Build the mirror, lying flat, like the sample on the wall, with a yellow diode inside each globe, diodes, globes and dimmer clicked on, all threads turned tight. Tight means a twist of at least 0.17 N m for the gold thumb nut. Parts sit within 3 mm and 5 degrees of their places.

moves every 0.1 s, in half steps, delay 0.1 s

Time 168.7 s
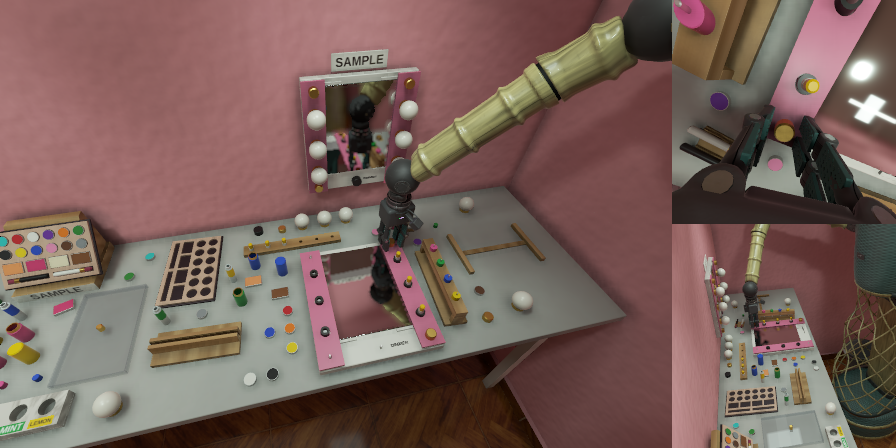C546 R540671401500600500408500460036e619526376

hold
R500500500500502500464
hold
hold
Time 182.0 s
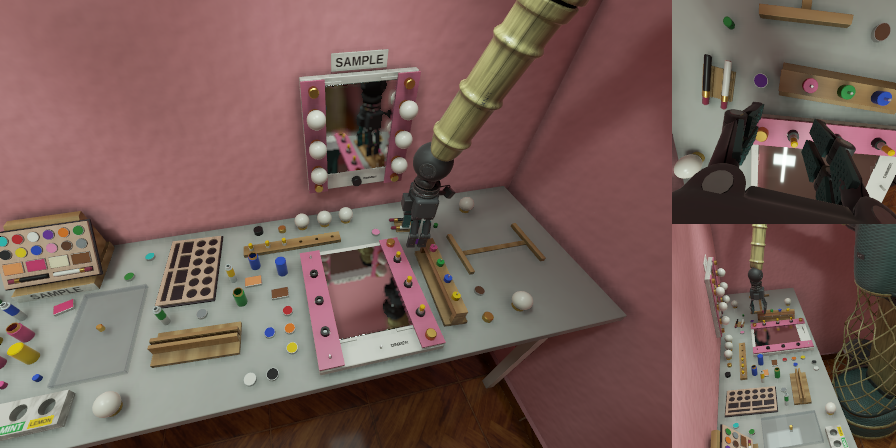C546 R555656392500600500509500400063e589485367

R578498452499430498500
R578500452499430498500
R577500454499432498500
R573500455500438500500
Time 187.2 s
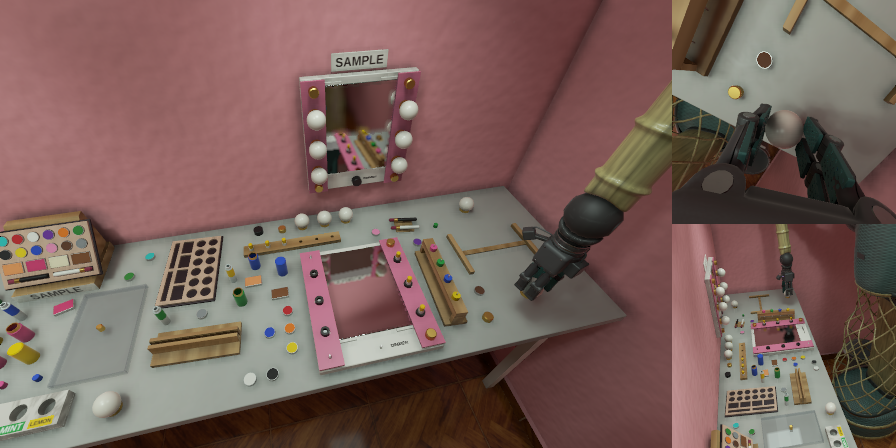C546 R619656353500600500590500544045e639482359

R418460489500528500500e433462498
R403484485500534500500e445492511
R396496485498534501500e459510515
R396500485498534501500e467518517
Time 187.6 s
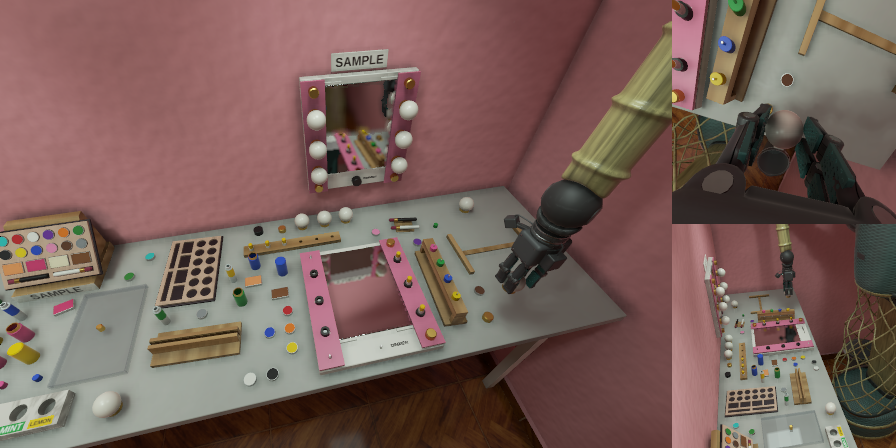C546 R601649351501600500597499524045e625473358

R396500483501534502500e472522518
R396500483501534502500
R394498485501534502500
R394500485501534502500
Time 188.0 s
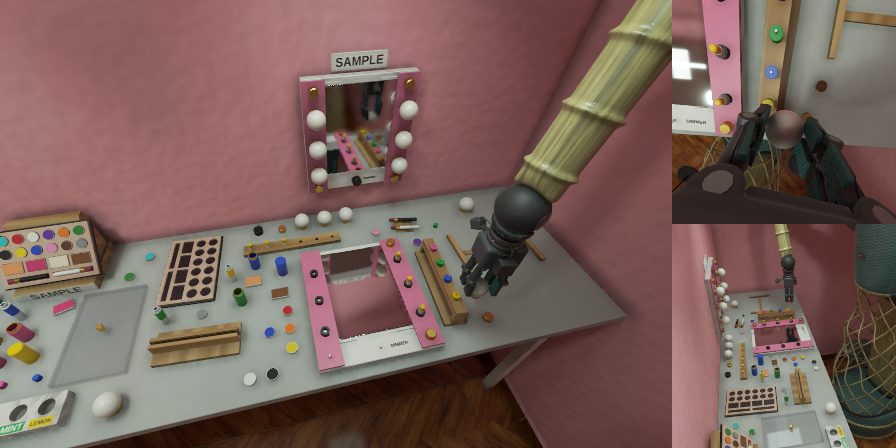C546 R578649347501600500600499498045e617477363

R396500485501534502500e461530517
R401502486501534502500e455528517
R422510488501528502500
R446522492501520502500
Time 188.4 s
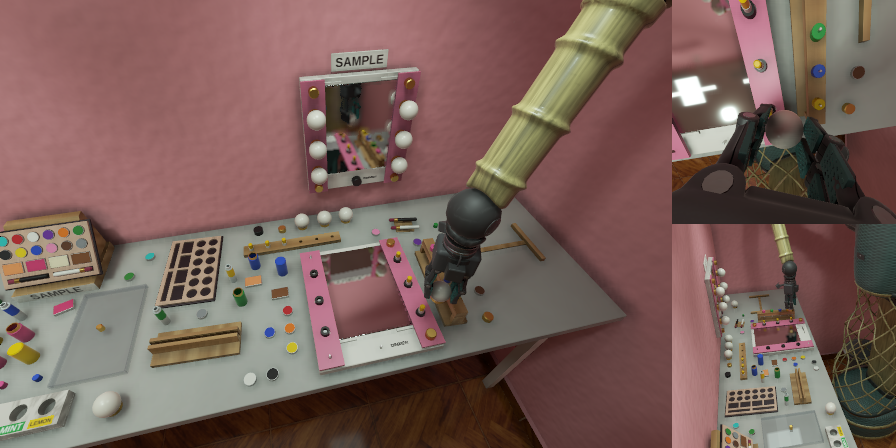C546 R557649344501600500596499473045e607483366

R472526497
R490526501
R498520501
R498512501500500500500
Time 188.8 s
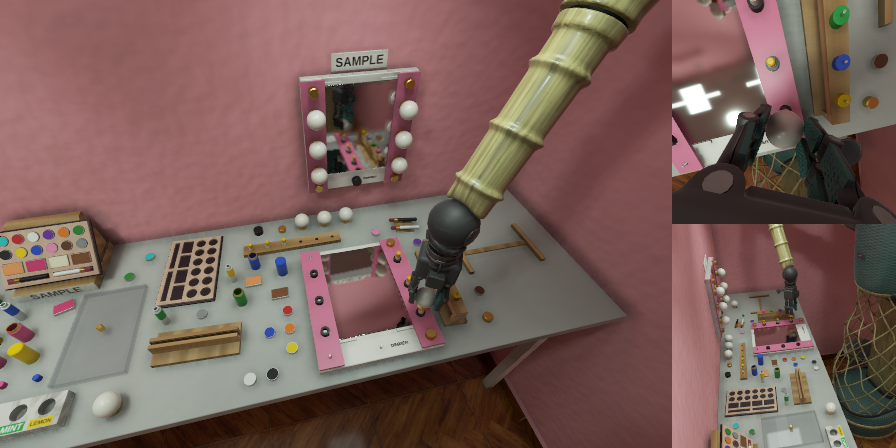C546 R551655344500600500594500467045e603491370

R498506499
hold
R500500500
hold
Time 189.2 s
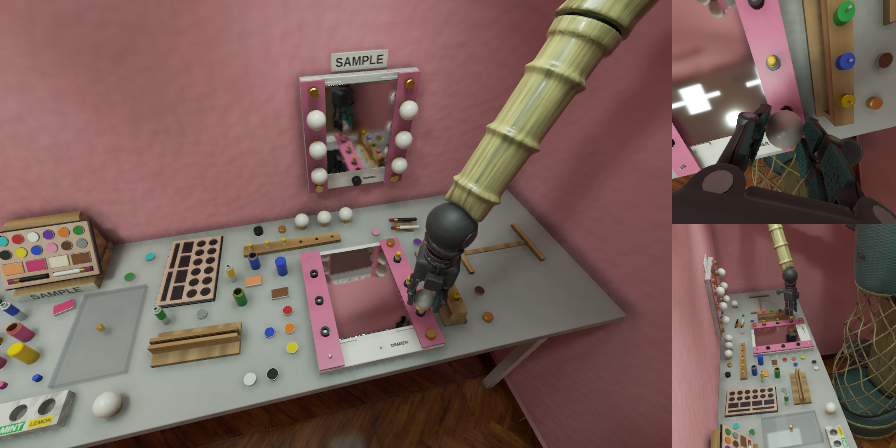C546 R551656344500600500594500467045e603493371

hold
hold
R504506501
R506514500
R506522500
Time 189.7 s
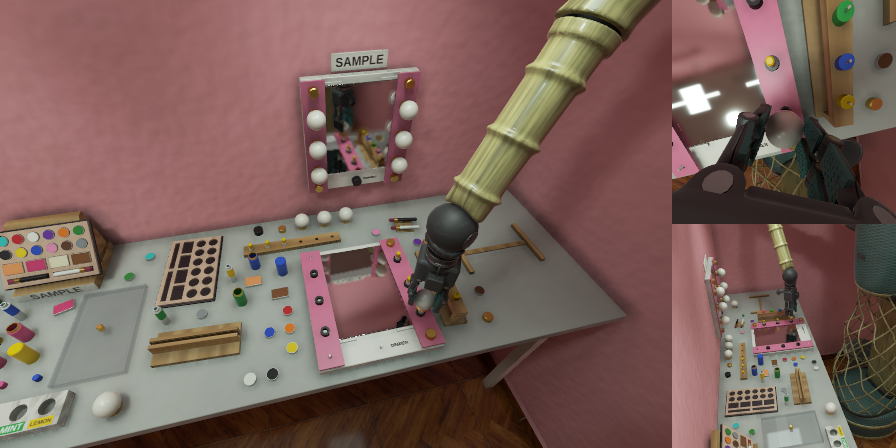C546 R552657344500600500594500467045e603493371

R502524501
R500524500
R498520499500496500500
R499516498500480500500
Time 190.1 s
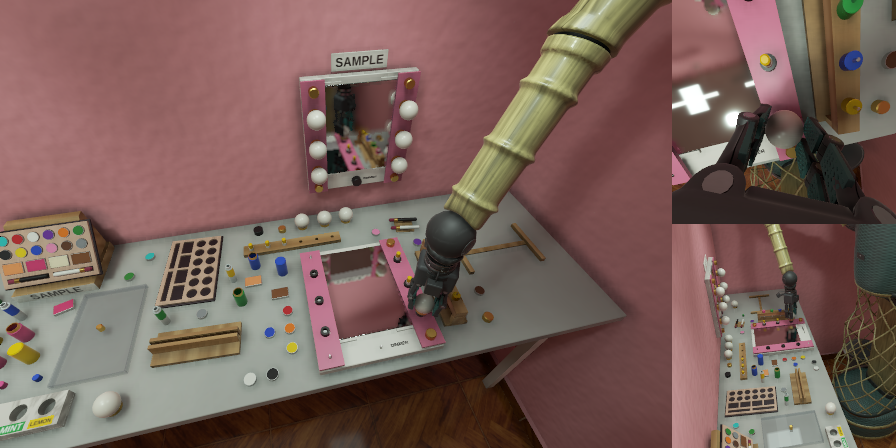C546 R552662344500600500595500467045e603499373

R500514500500464500500e458494499
R500512500500456500500e447490496
R500512500500456500500e451492497
R500514500500474500500e471504500
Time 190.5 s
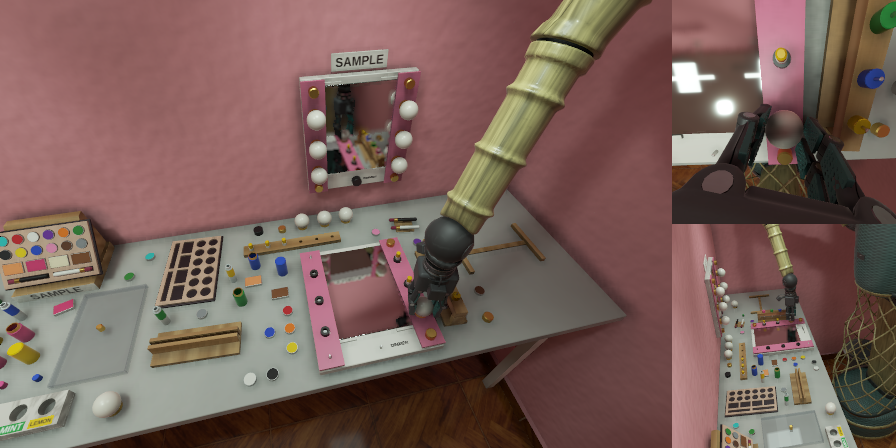C546 R552665344500600500600500494045e596499373

R500518500
R500522500500498500500
R500528500
hold
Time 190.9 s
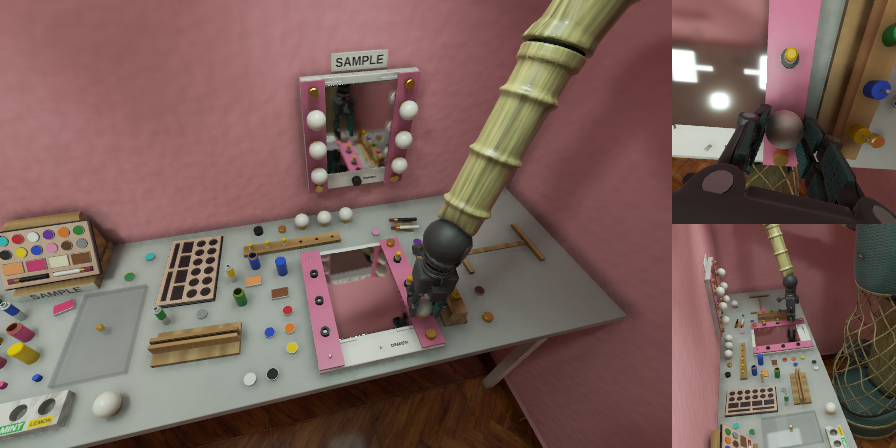C546 R552666344501600501600499501045e591498372

hold
hold
hold
R499508498
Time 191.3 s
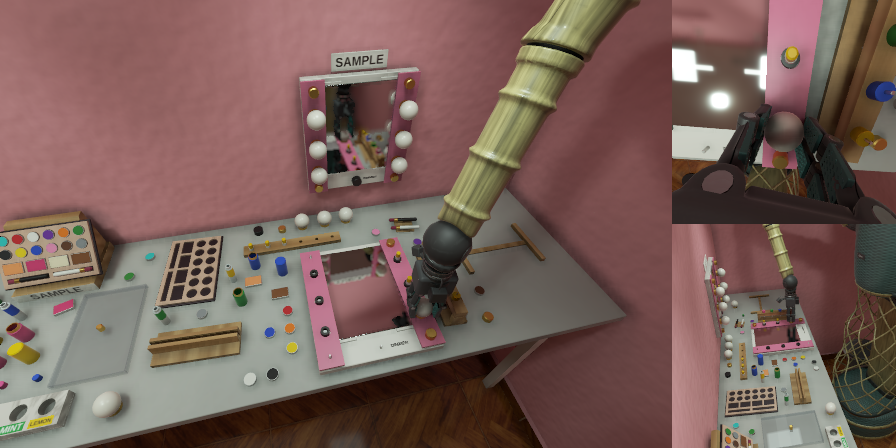C546 R552667344501600501600499502044e592499373

R499498498
R499496498
hold
hold
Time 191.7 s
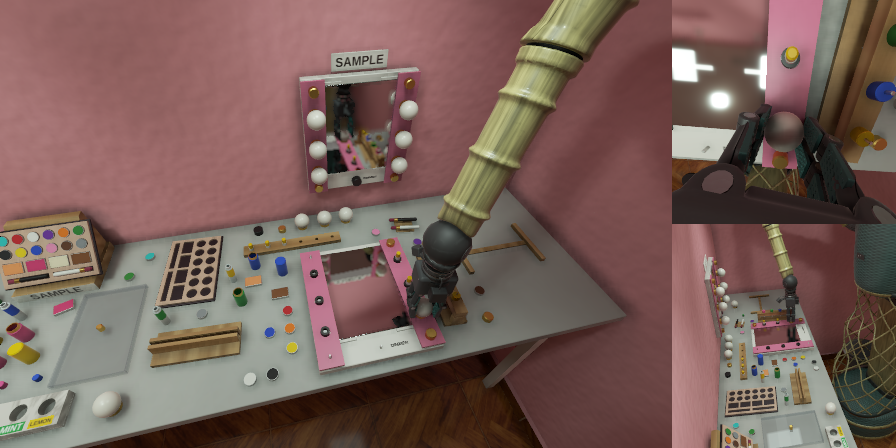C546 R552667344501600500600499502044e592499373

R499496498498500501512
hold
hold
hold
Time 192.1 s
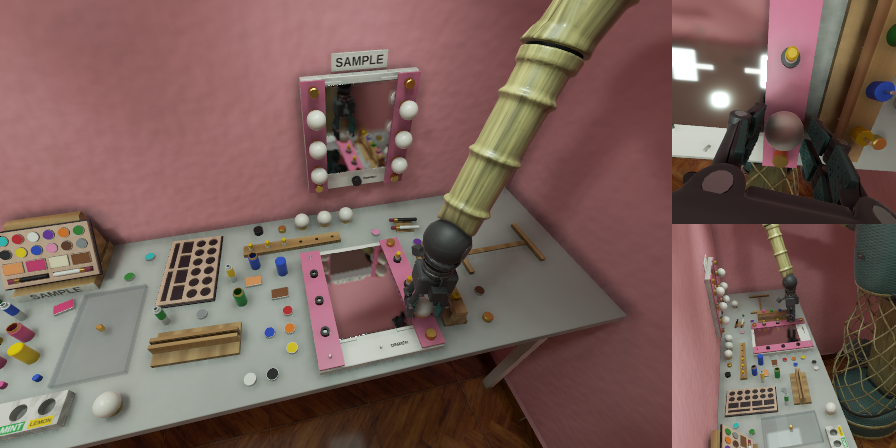C546 R552666344501600500600499502056e591499372

hold
hold
R502470506
R509444516500498500506
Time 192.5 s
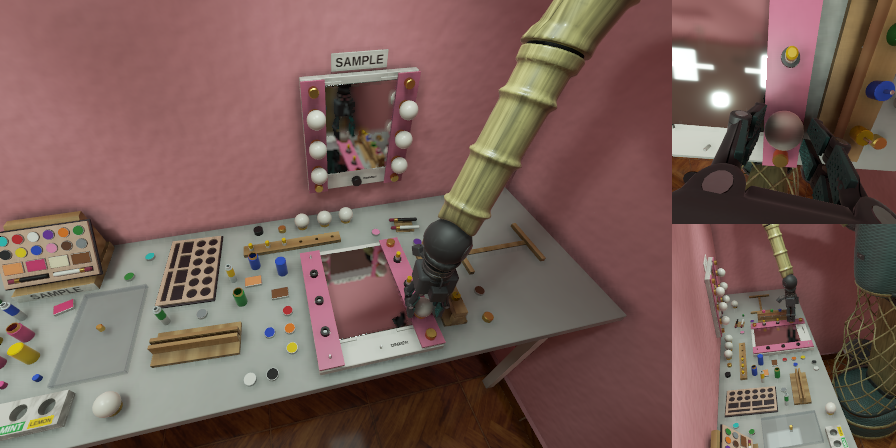C546 R552666344501600499600499502056e592499372

R524446543502486501500e476416467
R539464568500474500500e444422461
R547482589499468498500e415438461
R550494598500466500500e392462463
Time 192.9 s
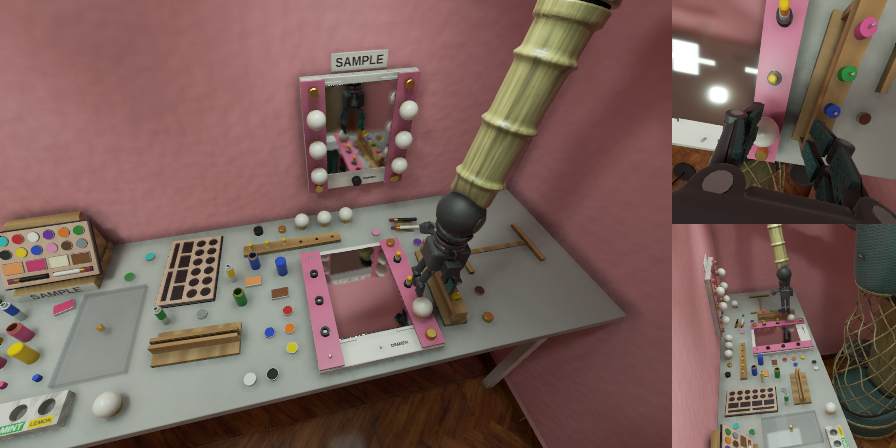C546 R559656355500600500599500515062e587483366

R552498598502466499500e383484468
R553496595502466499500e400502475
R553498595501466498500e432516487
R554500593501468498500e467524501
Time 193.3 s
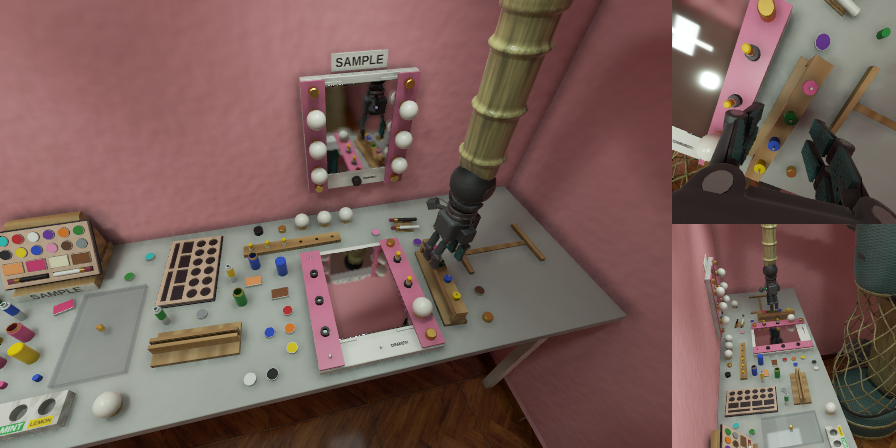C546 R570655376500600500592501540062e564478359

R555502595500468500500e486528510
R553500595500466500500
R552502593502466499500
R552500593502468499500
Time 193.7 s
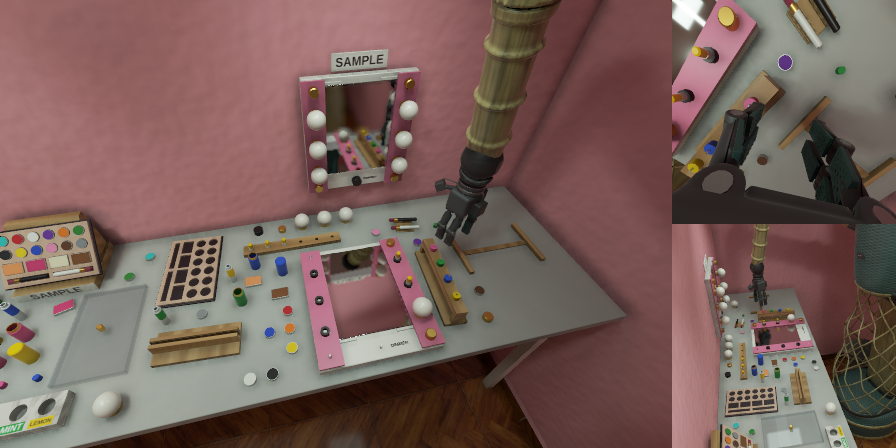C546 R582656397500600499579501561062e560484361

R554500593502468499500
R553500595502468499500
R552500593502468499500
R552498593502466499500
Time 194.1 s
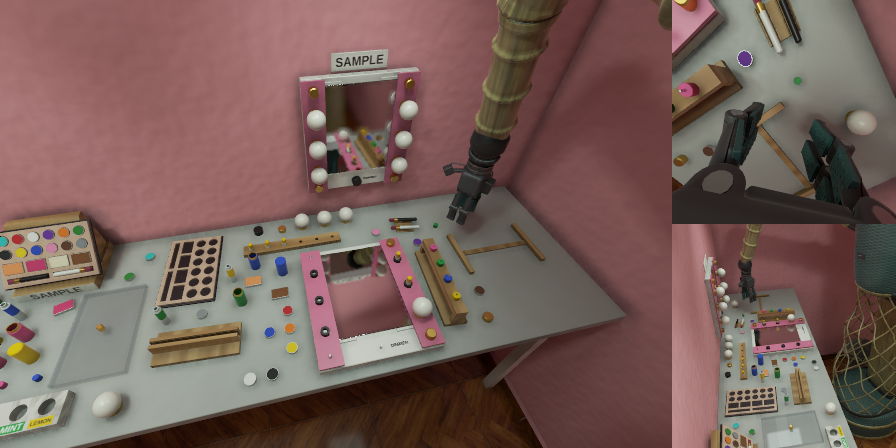C546 R594656418500600499562501579062e565492366

R552500593502466499500
R552500593502468499500
R548504584502470499500
R541508574502472499500
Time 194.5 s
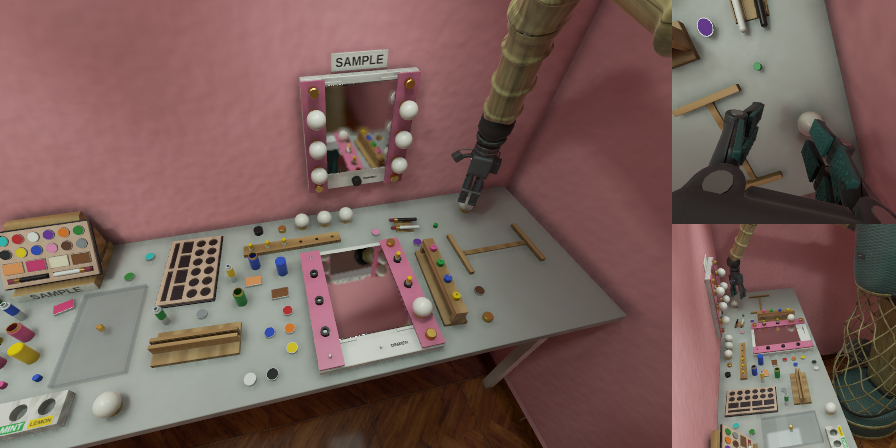C546 R605656438500600499540500592062e574501371

R525516545502482499500
R509522518
R499520504
R500512500
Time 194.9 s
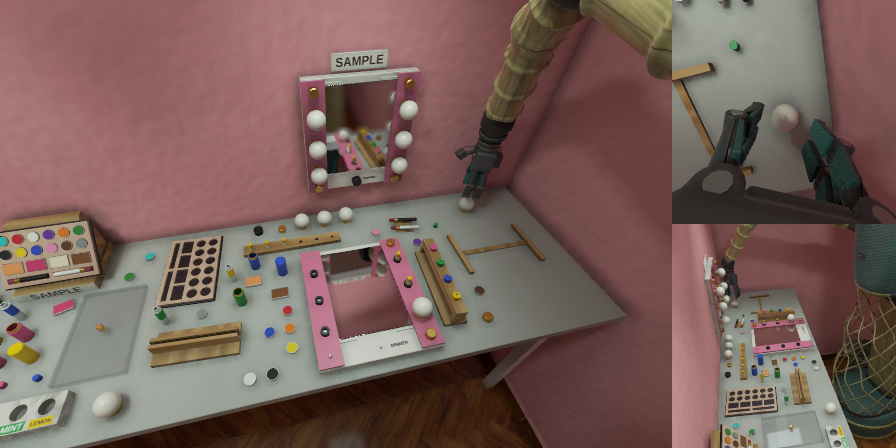C546 R610660447500600500530500595062e580510374

R500506500
R500502500
hold
hold
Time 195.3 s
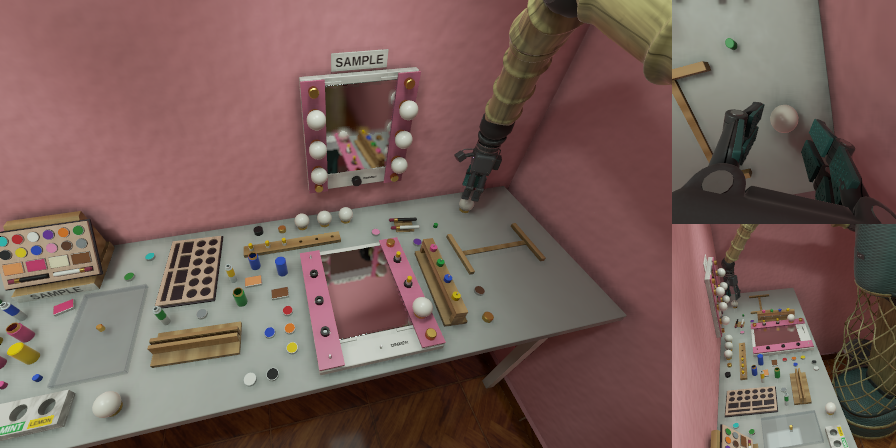C546 R610661447500600500530500595062e581512375

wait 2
R504522501
R508542500
R508546498
R502536501
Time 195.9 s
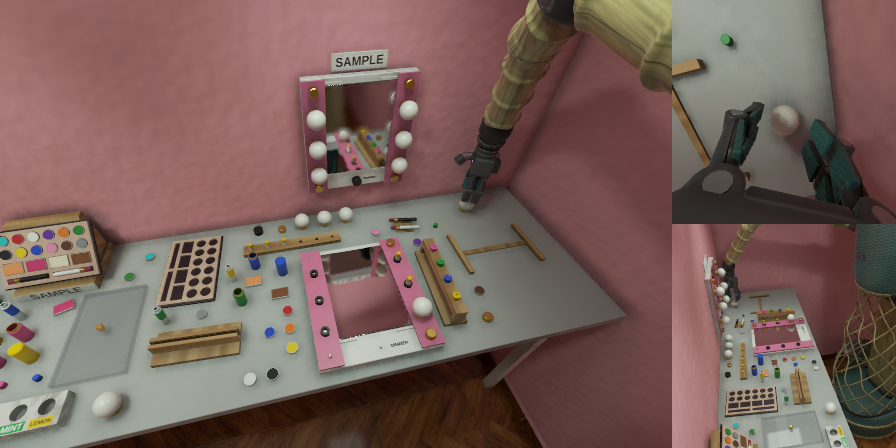C546 R611666447500600500530500595062e582516375

R500530500
R499526496
R498514499
hold
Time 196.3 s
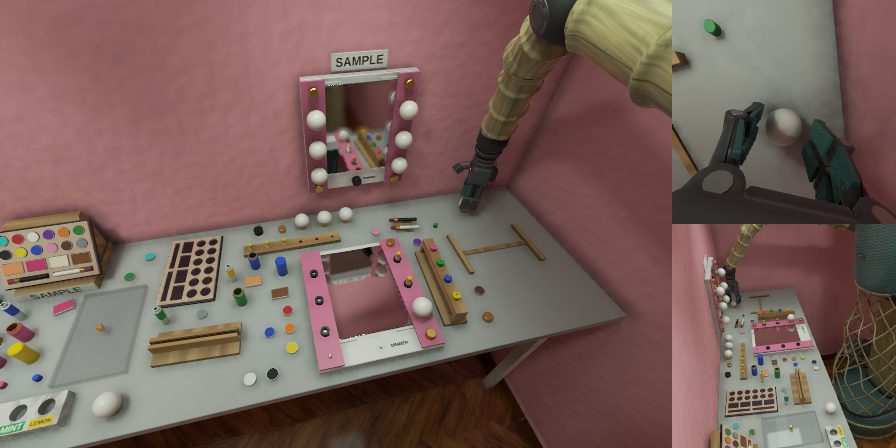C546 R611673447500600500530500595062e583522377

hold
R499498498500500500460
R499498498500500500460
R499500498500500500460
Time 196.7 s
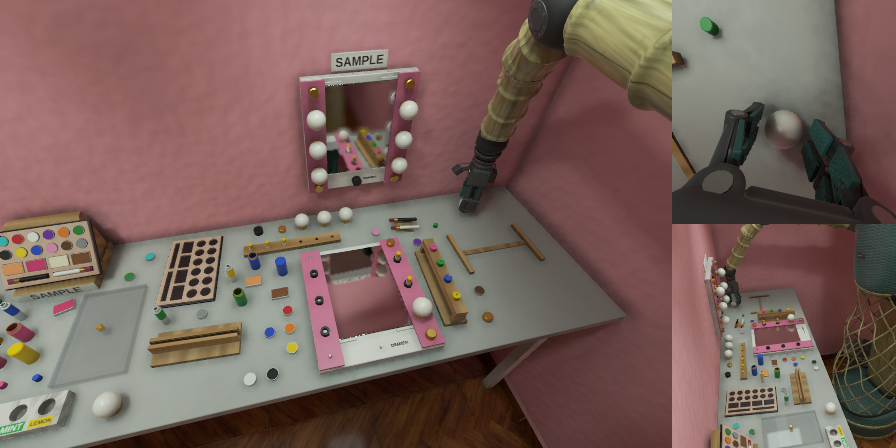C546 R611674447500600500530500595056e583522377

R499500498500500500490
R500500500500500500490
R500500500500500500490
hold
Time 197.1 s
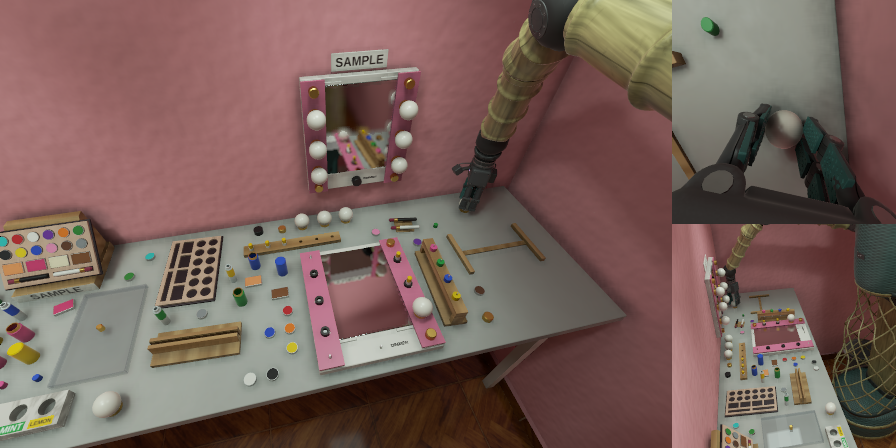C546 R611674447500600500530500595045e583522377

hold
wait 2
R499470498
R499438498
R498414499
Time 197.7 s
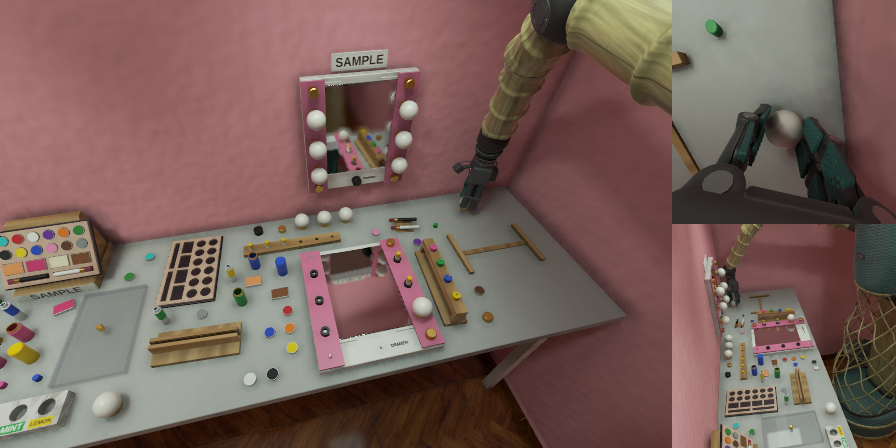C546 R612670447500600500530500595045e583520376

R494410491500498500500
R481416476500486500500
R466434459500472500500
R450460439498456499500
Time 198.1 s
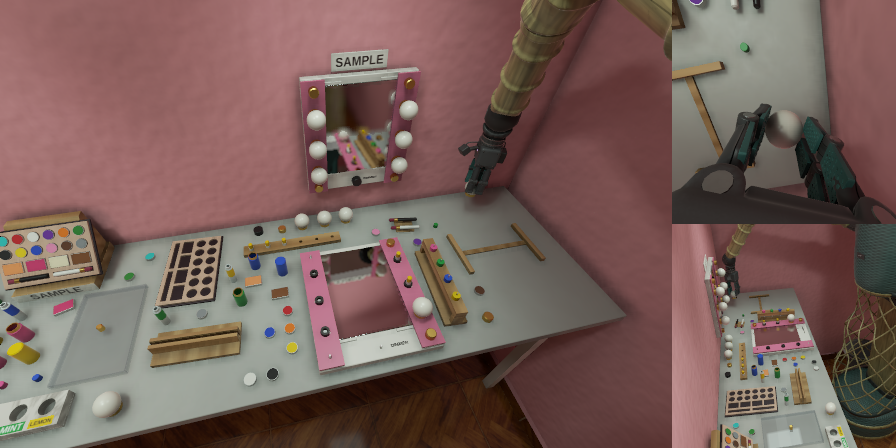C546 R609652444500600501523499597045e582503373

R440482423498444499500
R433496415498440501500
R433498415500442500500
R433500415500442500500
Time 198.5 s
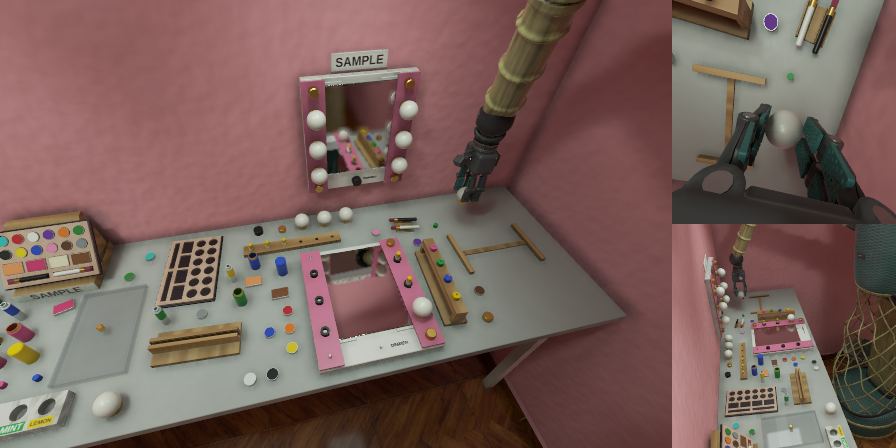C546 R596649427500600501483499598045e580489368

R433500415498442501500
R433498415498442501500
R434498417498442501500
R434500417498442501500
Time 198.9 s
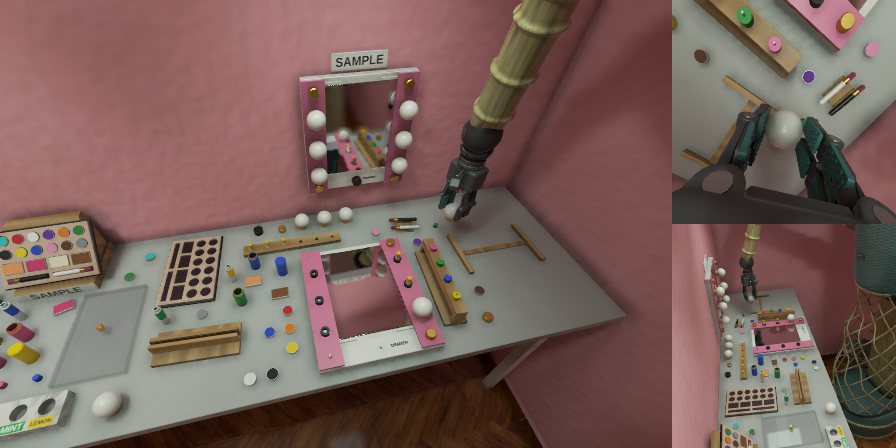C546 R582648409500600501442499582045e578480364

R433500415498442501500
R434500417500442500500
R433500415500442500500
R433500415498442501500
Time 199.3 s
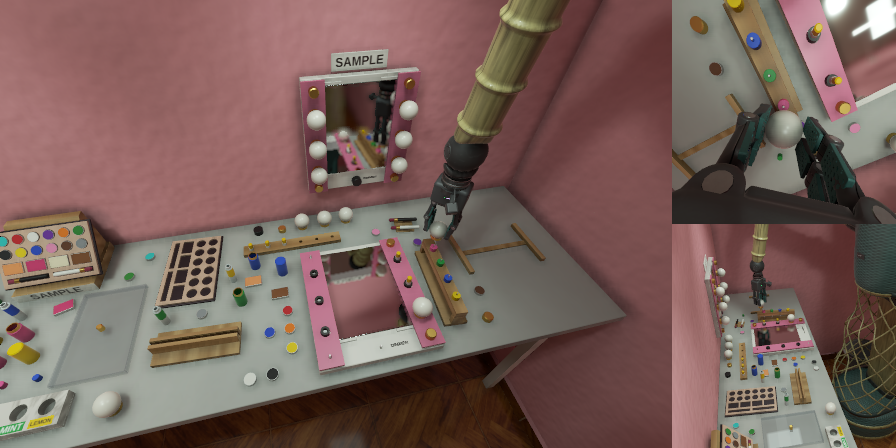C546 R567649391500600501413499549045e572475360

R434498417498440501500
R436498418498442501500
R437502420500446500500
R450512439500456500500
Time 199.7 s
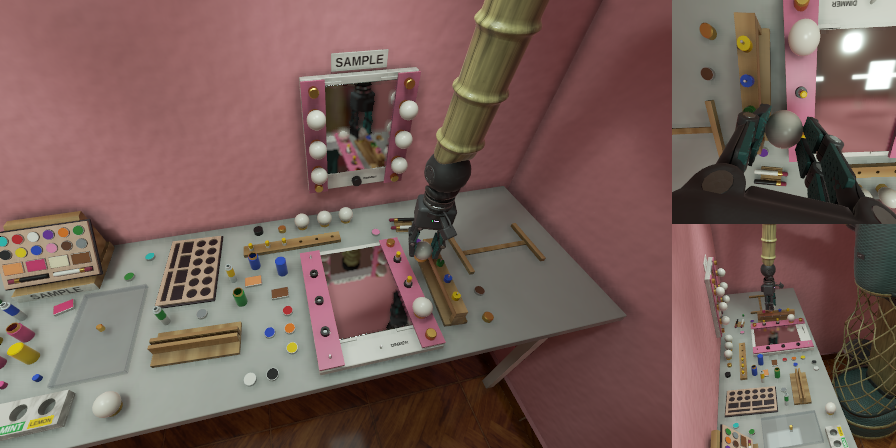C546 R553649373500600500400500507045e562472355

R468522459500470500500
R485526481498486501500
R496526493
R499520498
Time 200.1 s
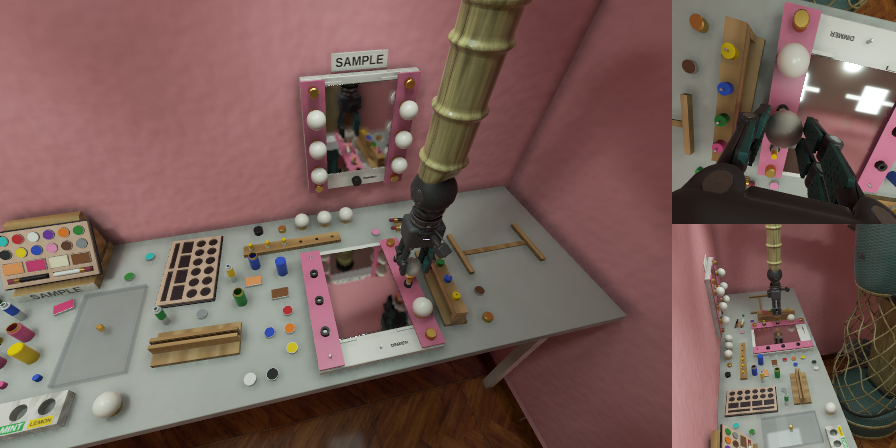C546 R547653365500600500401500488045e552475353

R499512498
R499506498
hold
hold
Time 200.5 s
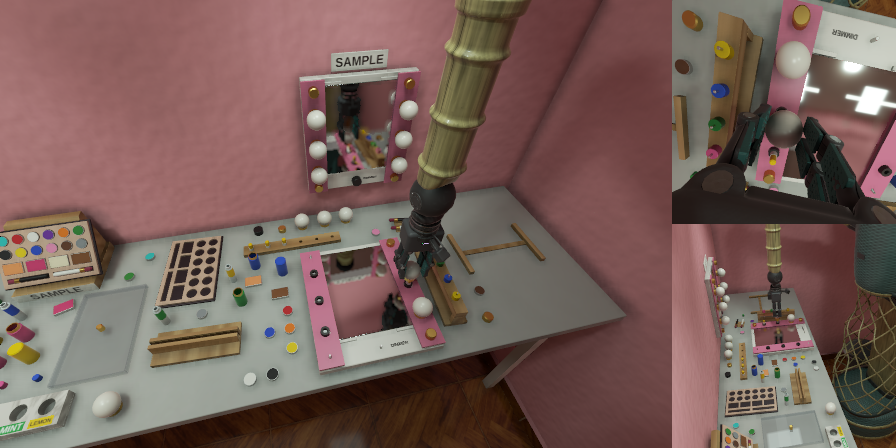C546 R546656365500600500401500488045e552478355

R500500500
hold
hold
R502506499
R506514500
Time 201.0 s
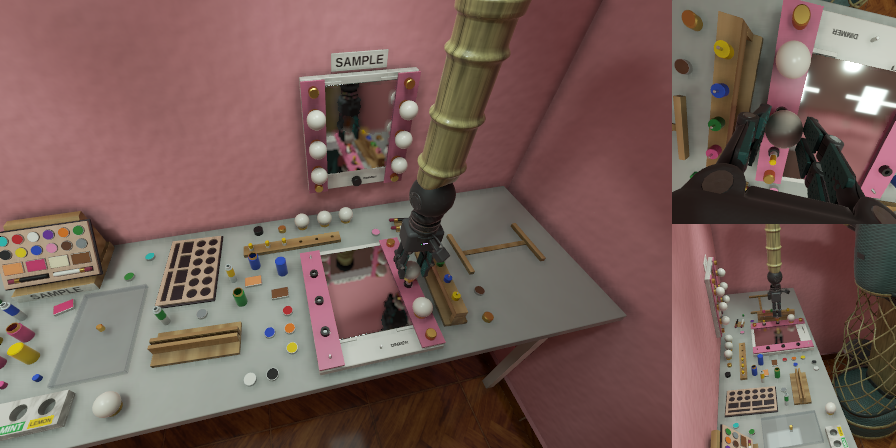C546 R547656365500600500401500488045e552478355

R506520500
R502522499
R500522500
R498520501502496499500
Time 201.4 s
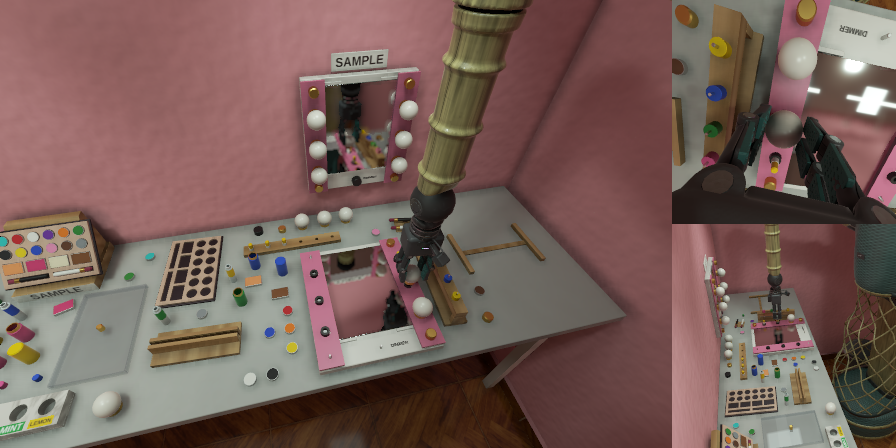C546 R548661365500600500401500488045e552482357

R498516501500480500500
R500514500500462500500
R502514499500454500500
R499514498500458500500
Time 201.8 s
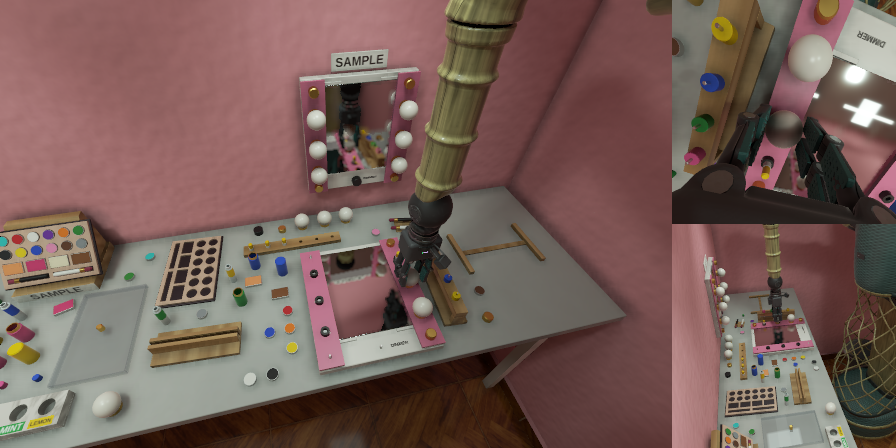C546 R547664365500600500405500469045e551486358

R499514498500474500500
R499518498
R500522500
R500528500
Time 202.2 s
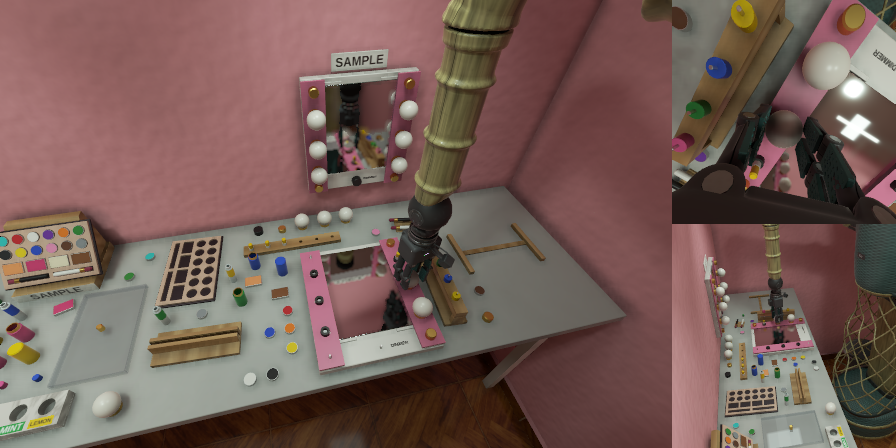C546 R547665365500600500411500455045e550488359

hold
hold
R500512500
R500500500
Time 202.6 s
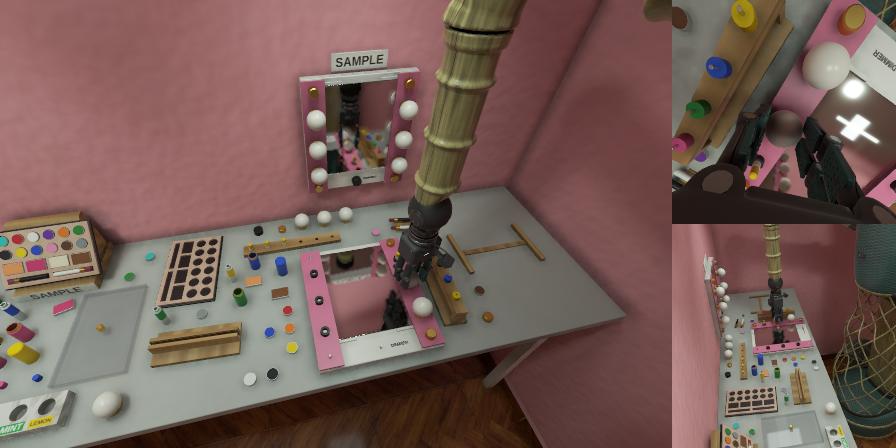C546 R547665365500600500411500454045e550488359

R500496500
hold
hold
R500496500500500500512
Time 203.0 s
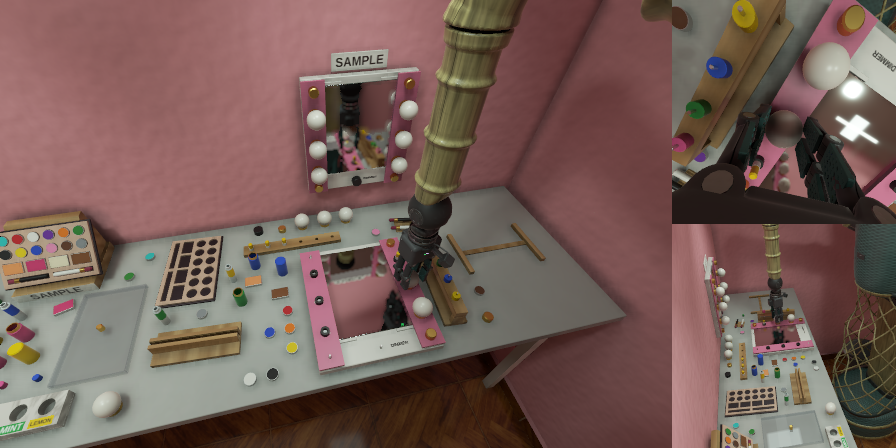C546 R547665365500600500411500454044e551487359

hold
hold
hold
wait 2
R505474496
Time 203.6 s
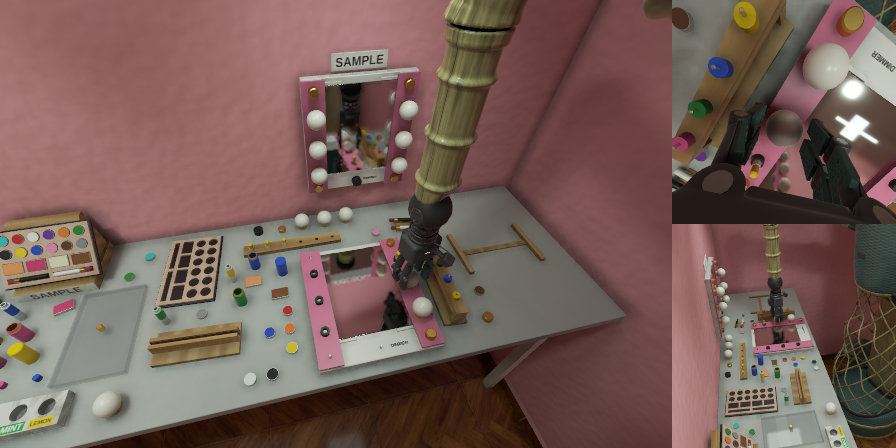C546 R547665365500600500411499454057e551487359

R516450491500500500482
R546452479
R576472467
R592488465
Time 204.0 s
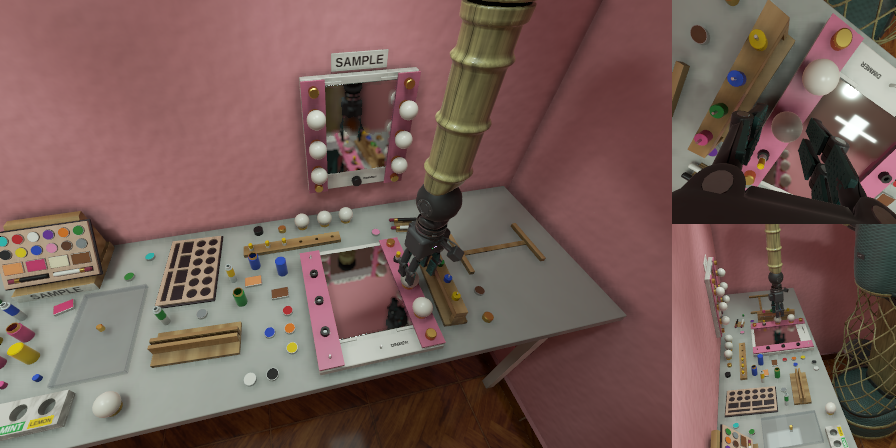C546 R552657363500600500411500454045e555479357

R596498463
R595500460
R594500458
R593502460
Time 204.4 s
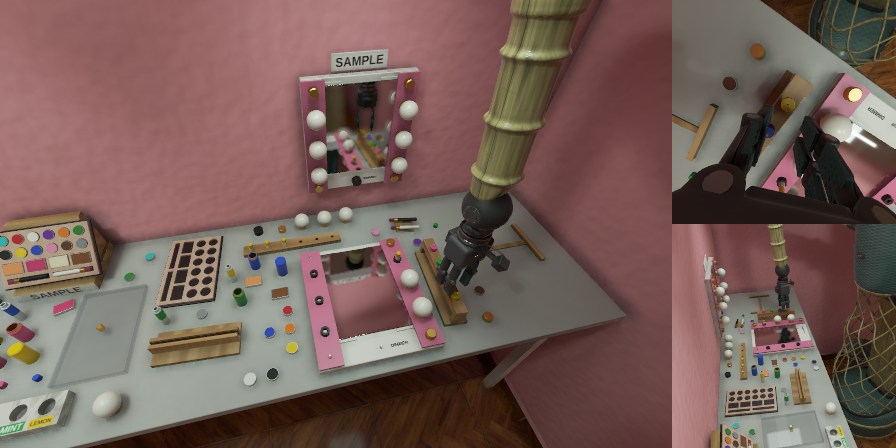C546 R572656355499600500411499454039e567478360

R589508463
R571520472
R551530480e512542520
R528538488e495548520
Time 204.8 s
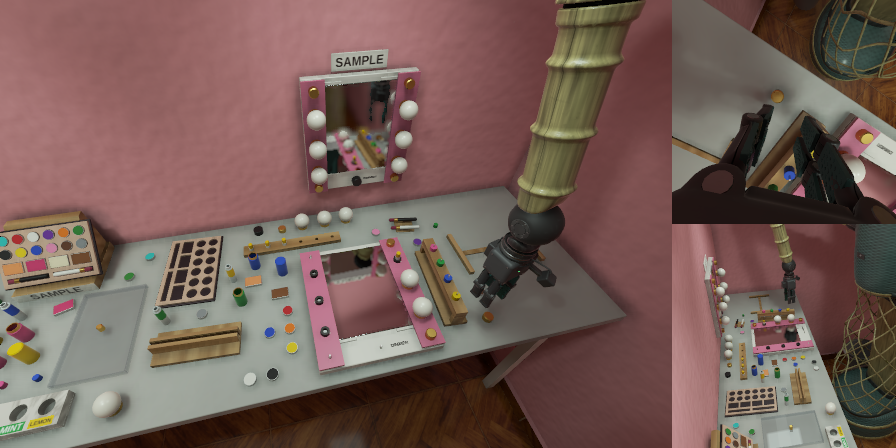C546 R591658347499600500411499454039e580482365

R514540492e493548519
R507536496e494540516
R503530497e493534512
R500520500e494524508
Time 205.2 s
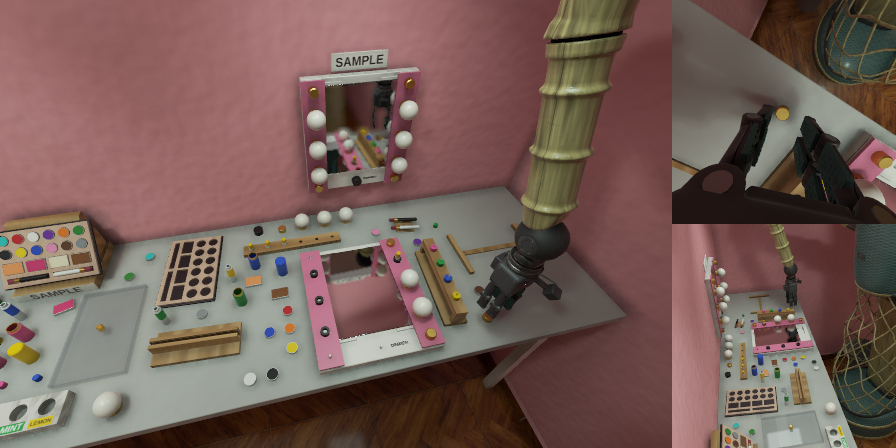C546 R595666345499600500411499454039e579492369

R498512501e495514504
R499506498e496508501
Re498504501
R500500500
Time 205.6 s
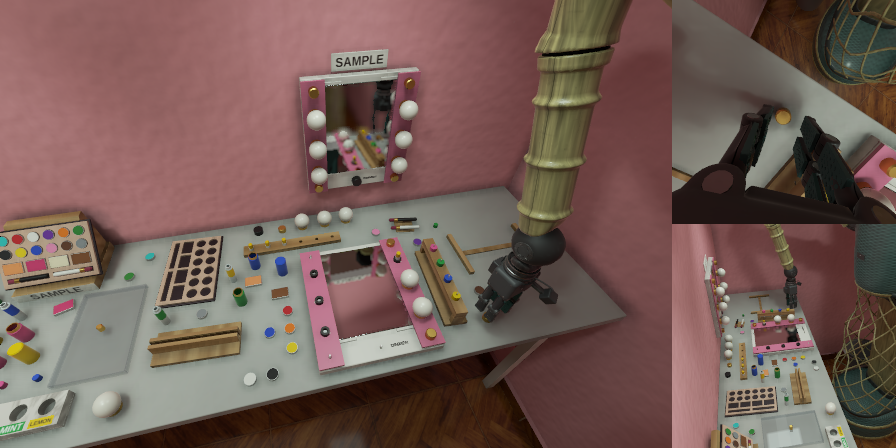C546 R595670345499600500411499454039e578495370

hold
hold
R499500498
hold
hold
